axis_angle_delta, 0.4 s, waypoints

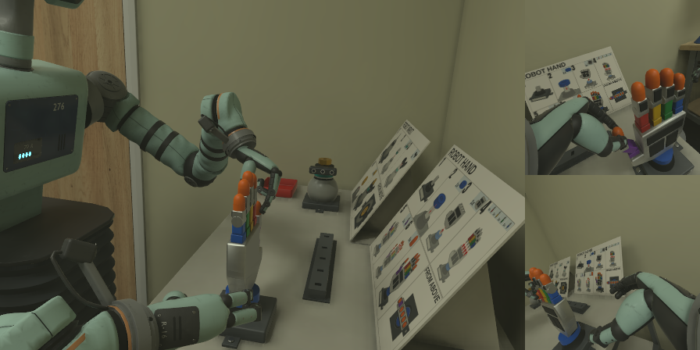R 571 -281 151, -11 92 -38, 98 16 8, 63, tips 12 1 104, 18 77 105, 3 77 105. L 559 -20 174, 2 -49 -87, -100 -1 -1, 5, tips 15 -26 104, 13 -48 106, 6 -38 53. Base. Camera 707 -669 411, -21 94 -26, 97 22 4

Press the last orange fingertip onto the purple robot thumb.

right position: 0.0 0.0 0.0; gripper: 6.4; thumb: 0.0 0.0 0.0; middle: 0.0 0.0 0.0
left position: -0.1 0.0 -0.1; rotation: -0.04 0.65 -0.76 0.2; gripper: 0.7; thumb: 0.0 0.1 0.0; index: 0.0 -0.2 0.0; middle: 0.0 0.0 0.0
base: 0.0 0.0 0.0
